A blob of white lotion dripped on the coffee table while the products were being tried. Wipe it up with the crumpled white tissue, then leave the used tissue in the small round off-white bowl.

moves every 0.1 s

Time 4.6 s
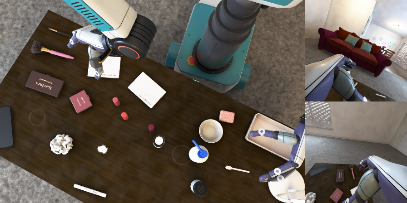C578 R450672314464589470436500577093t515490622i521603619m504605623r487605619l472601598e445570338 L564678250410541489493511599093t515510622i521397619m504395623r487394619l472399598e647686346

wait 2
Ri501500500r500493502l500498501
Ri502500500m501500500r500464501l501481507
Rm502500500r501442485l504457503
Rm502500500r503441464l509441481
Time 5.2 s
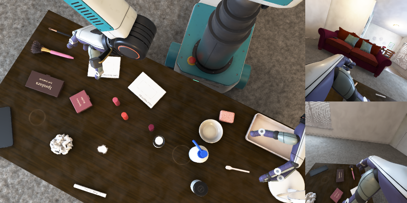C578 R450672314464589470436500577093t515490622i523603619m505605623r487568620l473580605e445570338 L564677250410541489493511599093t515510622i521397619m504395623r487394619l472399598e647686346

Ri501500500r504464463l509454467
Rr503486474
Rl503494489
Rr500499495l501499498
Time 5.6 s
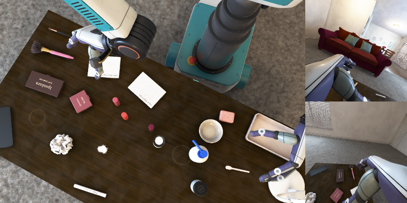C578 R450672314464589470436500577093t515490622i524603619m506605623r491532581l481534574e445570338 L564677250410541489493511599093t515510622i521397619m504395623r487394619l472399598e647686346

Rl501499498
R500501500499502499500r500499498l501499497
R501503501498504497500r500499498
R502505501496506495500r500500498
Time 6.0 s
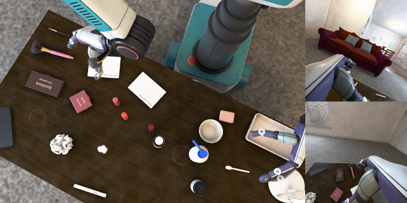C578 R450672314465589470438502579093t515490622i524603619m506605623r491531579l481532571e444570339 L564678250410541489493511599093t515510622i521397619m504395623r487394619l472399598e647686346

R503506501494509493500
R504508500493512490500e491506517
R505510498492514488500e490507520
R506510497490517487500e489511523
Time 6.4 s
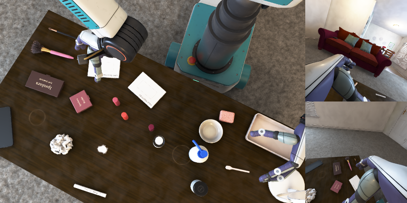C578 R452676313472590466454519587093t515490622i524603619m506605623r491532578l482532571e440573346 L564678250410541489493511599093t515510622i521397619m504395623r487394619l472399598e647686346

R508511495488520485500e487514527
R510510491487522482500e487517530
R511509487486523480500e487521533
R512508483484525479500e487526535
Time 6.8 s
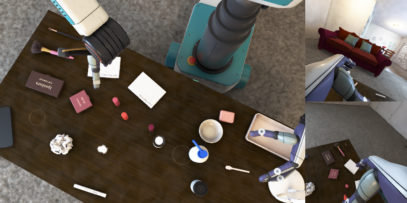C578 R457681309483588456492543590093t515490622i524603619m506605623r491532578l482532571e434580359 L564678250410541489493511599093t515510622i521397619m504395623r487394619l472399598e647686346

R512505478482527477500e489528536
R510501474481529475500e492531536
R508497469481531474500
R505492465480532472500
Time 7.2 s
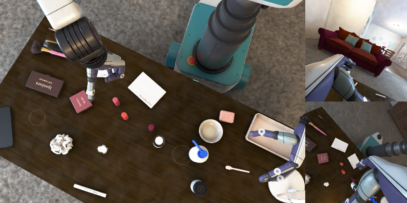C578 R462681297490578439548558566093t515490622i524603619m506605623r491532578l482532571e431594374 L564678250410541489493511599093t515510622i521397619m504395623r487394619l472399598e647686346

R500486463479533470500
R493482462478534469500
R486479462478535468500
R478476464479535466500e510553526
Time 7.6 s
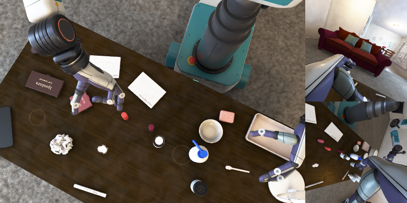C578 R459673279485561422592537511093t515490622i524603619m506605623r491532578l482532571e431614388 L564678250410541489493511599093t515510622i521397619m504395623r487394619l472399598e647686346

R470476468479535465500e514558523
R463478473479535464500e518559518
R456482479480534463500e521557514
R452487486481533463500e525557508
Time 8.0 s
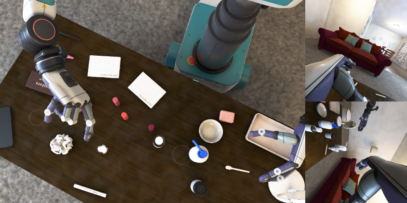C578 R442663267472548417588479458093t515490622i524603619m506605623r491532578l482532571e438638396 L564678250410541489493511599093t515510622i521397619m504395623r487394619l472399598e647686346

R450496492482533463500e528555504
R451504497483531463500
R453513502484529463500
R457522506486528463500
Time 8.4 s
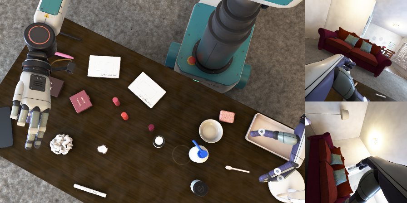C578 R420665265460547421535428440093t515490622i524603619m506605623r491532578l482532571e451661396 L564678250410541489493511599093t515510622i521397619m504395623r487394619l472399598e647686346

R463530508487526464500
R470537508489524465500
R478542507490522466500
R486544506491520468500
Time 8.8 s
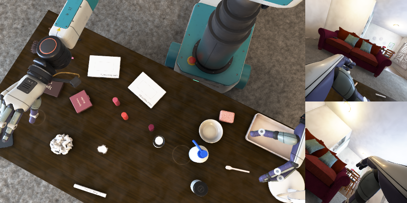C578 R407681269461556427470417453093t515490622i524603619m506605623r491532578l482532571e465676390 L564678250410541489493511599093t515510622i521397619m504395623r487394619l472399598e647686346

R493545505493518471500
R499544503494516473500
R504541501495513475500
R507537500496511478500
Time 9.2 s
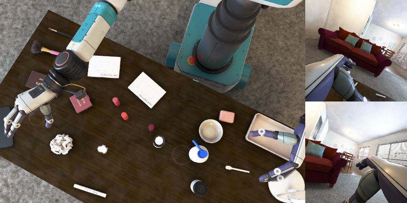C578 R406700270469564429429435473093t515490622i524603619m506605623r491532578l482532571e477686383 L564678250410541489493511599093t515510622i521397619m504395623r487394619l472399598e647686346

R510533499497509481500
R511528499498508484500
R509521498498506488500
R507515499499504491500
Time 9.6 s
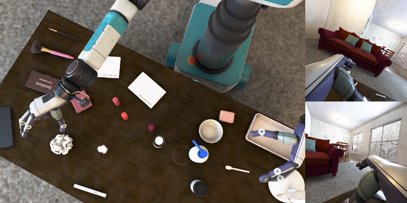C578 R411713269477567430412454485093t515490622i524603619m506605623r491532578l482532571e484690378 L564678250410541489493511599093t515510622i521397619m504395623r487394619l472399598e647686346

R505509499500502494500
hold
R501501500
hold
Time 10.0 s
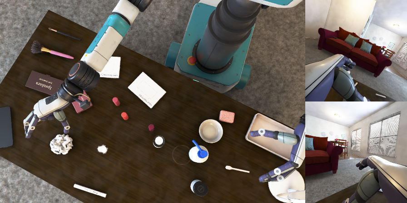C578 R412716269480568430410459487093t515490622i524603619m506605623r491532578l482532571e485690377 L564678250410541489493511599093t515510622i521397619m504395623r487394619l472399598e647686346

hold
hold
hold
hold
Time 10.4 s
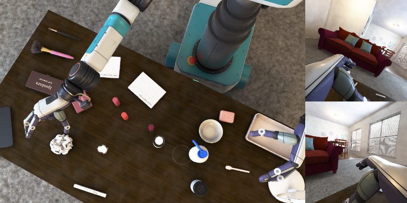C578 R412716269480568430410459486093t515490622i524603619m506605623r491532578l482532571e485690377 L564678250410541489493511599093t515510622i521397619m504395623r487394619l472399598e647686346

R500498500
hold
hold
R500500501
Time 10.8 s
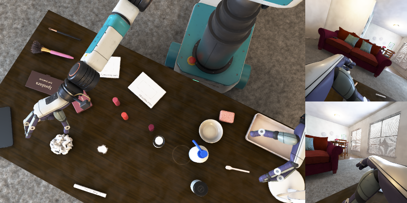C578 R412716269480568430410459486093t515490622i524603619m506605623r491532578l482532571e485690377 L564678250410541489493511599093t515510622i521397619m504395623r487394619l472399598e647686346

hold
R500502500t500502500i500499501m500498500
R498508498500501498500t500506500i500496502m500494500
R497515495501502495500t500509500i500493502m500491500
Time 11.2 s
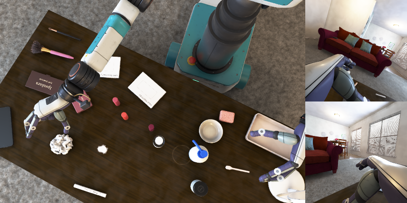C578 R412717269480569430409460487093t515493622i524602620m506603623r491532578l482532571e485691376 L564678250410541489493511599093t515510622i521397619m504395623r487394619l472399598e647686346

R496520494501502493500t500510500i500491503m500490500
R496523494502502493500t500510500i500490502m500490500
R496523494502502493500t500505500i500492502m500495500 L500499501
R497523494502503493500t500504500i500497501m500495500
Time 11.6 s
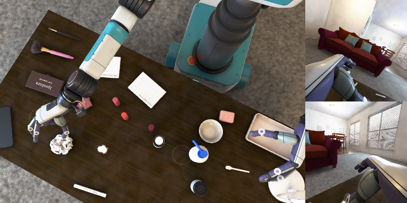C578 R410727266485572432405470489071t515504622i524590623m506591623r491532578l482532571e484690370 L564678250410541489493511599093t515510622i521397619m504395623r487394619l472399598e647686346

R497523495502503492500i500498500
R497523495502502492500t500499500m500499500
R497522495502502493500t500508500i500494501m500495500r500499498l501500498
R498522495502502493500t499500500i500500501m500499500r500500499l501501500
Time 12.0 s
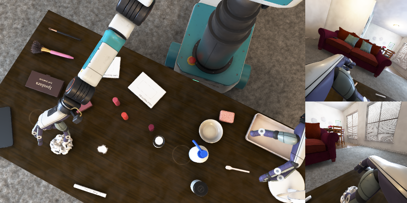C578 R409738264491575435402482492066t515507622i524587623m506588623r491531578l482532570e482690364 L564677250410541489493511599093t515510622i521397619m504395623r487394619l472399598e647686347

R499519496501502495500t500501500m500501500
R499515497501501498500t500498500r500500501
hold
R500501500
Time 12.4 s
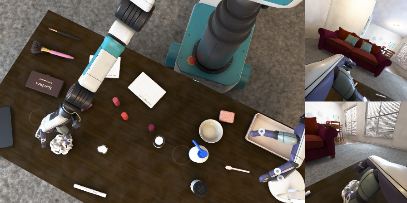C578 R409744262494577436401486493066t515507622i524588623m506588623r491531579l482533571e482689359 L564678250410541489493511599093t515510622i521397619m504395623r487394619l472399598e647686347

hold
R500499501r500500499
R500501500t500503500i500501500m500498500
R501507499500500499500t500506500i500498500m500495500
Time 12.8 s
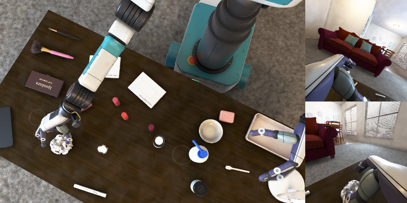C578 R409744263494577436401486493066t515507622i524588623m506588623r491531579l482533571e482689359 L564677251410541489493511599093t515510622i521397619m504395623r487394619l472399598e647686347

R502512497t500505500
R502515497i500496500m500495500
R502515499i500496500m500495500
R501514500i500496500m500495500
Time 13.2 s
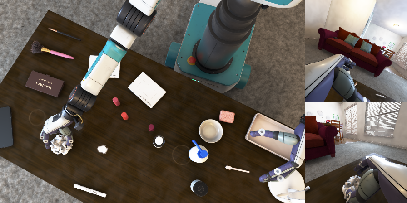C578 R409751262494577436401487493055t515513622i524584623m506581623r491532578l482533571e484689355 L564677250410541489493511599093t515510622i521397619m504395623r487394619l472399598e647686346

R500515502t500501500i500496500m500495500
R499515501t500503500i500496500m500495500
R499512500t500503500i500496500m500495500
R501506500t500503500i500497500m500495500
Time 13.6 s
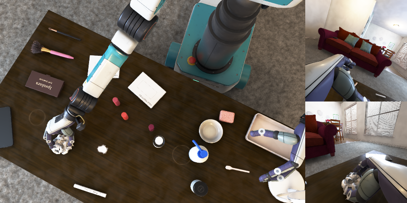C578 R409757262494577436401487493047t515515622i524579623m506575623r491532578l482533571e484689350 L564677250410541489493511599093t515510622i521397619m504395623r487394619l472399598e647686347

Rt500503500i500496500m500495500
R500500501t500503500i500495500m500495500
Rt500503500i500494500m500495500
Rt500504500i500494500m500495500
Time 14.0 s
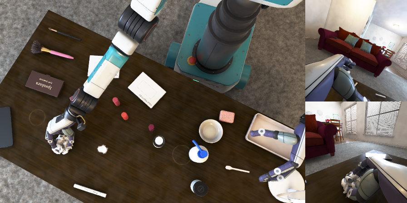C578 R409757262494577436401487493038t515518622i524573623m506569623r491532578l482533571e485689349 L564677250410541489493511599093t515510622i521397619m504395623r487394619l472399598e647686347

Rt500505500i500494500m500495500
Rt499506500i500493500m500494500
Rt499506500i500493500m500494500
Rt500506500i500493499m500494500
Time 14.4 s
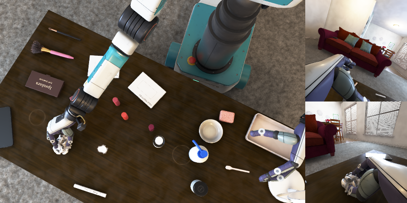C578 R409757262494577436401487493024t515525622i524565623m506562623r491532578l482533571e485689349 L564677250410541489493511599093t515510622i521397619m504395623r487394619l472399598e647686347

Rt500506500i500494499m500494500
Rt500506499m500494499
Rt500506500m500494500
Rt500506500i500496499m500495500
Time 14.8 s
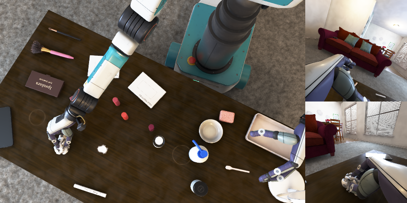C578 R409758262494577436401487493010t515532622i524559622m506554623r491532578l482533571e485689349 L564678250410541489493511599093t515510622i521397619m504395623r487394619l472399598e647686347

Rt500505500i500495499m500495500
R500500500t500506500m500494500
Rt500506500i500496499
R500499501t500507499i500496498
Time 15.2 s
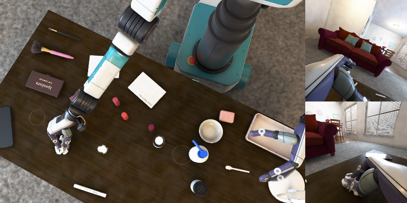C578 R410758262494577436401487493001t515536623i524554621m506550624r491532578l482533571e485689349 L564677250410541489493511599093t515510622i521397619m504395623r487394619l472399598e647686347

Rt500508499i500495499
hold
Rt501517493i498495499m499490495r500499498l501499499
Rt503530484i496489495m498484490r500499496l501499496
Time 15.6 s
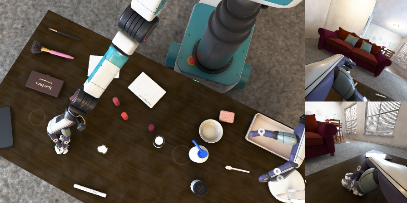C578 R409757262494577436401487493000t516538624i524550620m506551625r491532578l482533571e485689349 L564678250410541489493511599093t515510622i521397619m504395623r487394619l472399598e647686346

Rt505538478i495485493m497479487l502499496
Rr500499496l502499496
Rr500499496l502499496
Rr500499496l501499496
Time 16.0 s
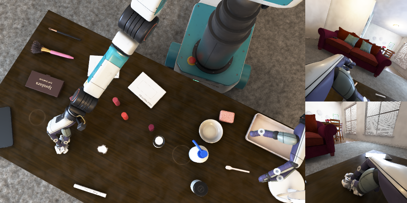C578 R409757262494577436401487493000t515539623i523549619m507550625r492530574l483531565e485689349 L564677250410541489493511599093t515510622i521397619m504395623r487394619l472399598e647686346

Rr500499496l501499496
Rr500499496l501500497
R500496499500499501500r500499496l501500497
R502490499500497501500r500499496
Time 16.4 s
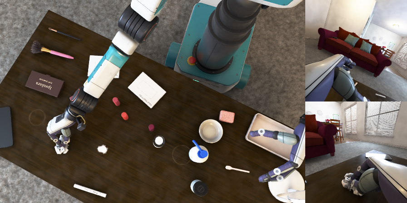C578 R409757262494577436401486493000t515539623i523549620m507550625r492529569l484530560e485689350 L564678250410541489493511599093t515510622i521397619m504395623r487394619l472399598e647686346

R507484499500493500500r500499496l500501498
R514481498500487500500r500500496
R520482497500484500500l500501499
R525486496500482499500r500500497
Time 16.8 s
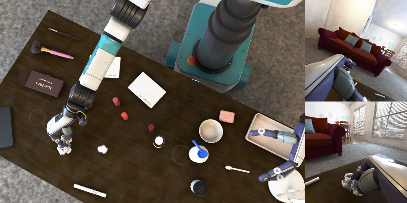C578 R415750261504577436404486477000t515539623i523549619m507550625r492528566l483531557e477687362 L564677251409541489493511599093t515510622i521397619m504395623r487394619l472399598e647686347

R528489494500482499500r500500497
R528491495500482500500
R528493495500482500500r500501498
R528494496500482500500
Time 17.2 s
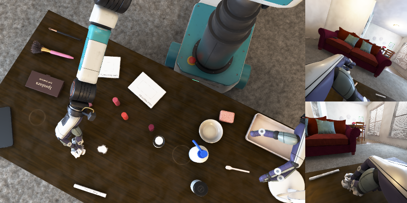C578 R428746259521577440413486452000t515539623i523549619m507550625r492528564l483531556e465680370 L564677250410541489493511599093t515510622i521397619m504395623r487394619l472399598e647686346

R528495495500482499500
R527497496500482499500
R527500496500482500500
R527503496500483500500
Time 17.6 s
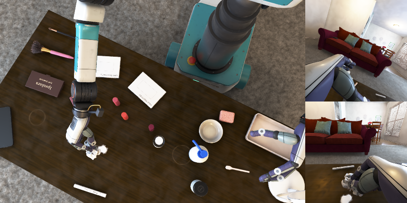C578 R441745257536577448429487431000t515539623i523549619m507550625r492529564l483531556e454671368 L564677250410541489493511599093t515510622i521397619m504395623r487394619l472399598e647686347

R521507497500487500500
R512510498
R506508499
R503503499
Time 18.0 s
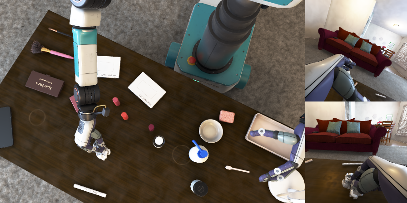C578 R447749256542577452437487423000t515539623i523549619m507550625r492529564l483531556e452669363 L564678250410541489493511599093t515510622i521397619m504395623r487394619l472399598e647686347

R501500500
hold
hold
L500499500
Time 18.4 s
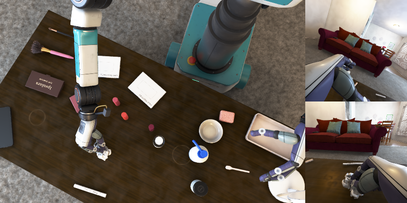C578 R448749256542577452437487423000t515539623i523549619m507550625r492529564l483531556e453670363 L564677250410541489493511599093t515510622i521397619m504395623r487394619l472399598e647686347

hold
R498500501
hold
hold
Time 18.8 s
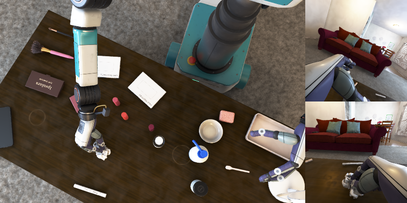C578 R447749256542577452437487423000t515539623i523549619m507550625r492529564l483531556e453669363 L564677250410541489493511599093t515510622i521397619m504395623r487394619l472399598e647686346

R500499500500499500500
hold
R500500500
R501500500
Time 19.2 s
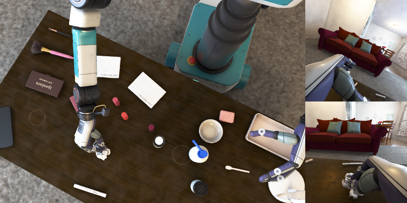C578 R447749256542577453438487423000t515539623i523549619m507550625r492529564l483531556e452669363 L564677250410541489493511599093t515510622i521397619m504395623r487394619l472399598e647686346

R501501500
R499508501 L500500500
R498514502
R499515502
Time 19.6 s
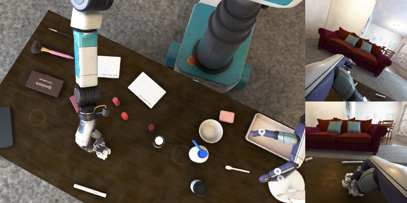C578 R447753257542577453438487423000t515539623i523549619m507550625r492529564l483531556e453670361 L564678250410541489493511599093t515510622i521397619m504395623r487394619l472399598e647686346

R500512500
R500509500
R500505500
R501502501
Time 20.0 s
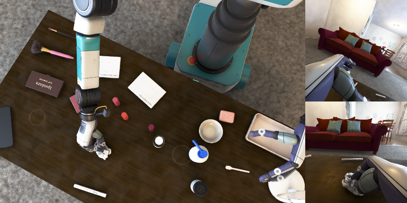C578 R447757257542577453438487423000t515539623i523549619m507550625r492529564l483531556e455672358 L564678250410541489493511599093t515510622i521397619m504395623r487394619l472399598e647686346

R501501501
R501501501
R501501500
R501501498
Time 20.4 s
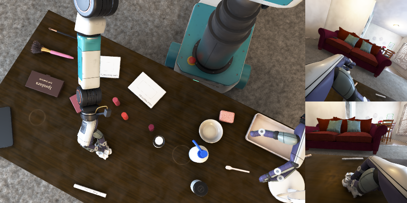C578 R447758257542577452438487423000t515539623i523549619m507550625r492529564l483531556e456672358 L564677250410541489493511599093t515510622i521397619m504395623r487394619l472399598e647686346

R500501497
R498501497
R497500498
R497501501
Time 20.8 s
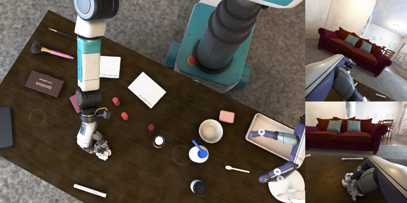C578 R447758256542577452438487423000t515539623i523549619m507550625r492529564l483531556e456672357 L564678250410541489493511599093t515510622i521397619m504395623r487394619l472399598e647686346

R497501504
R498501505 L500500500
R501501505 L501500500
R504501503
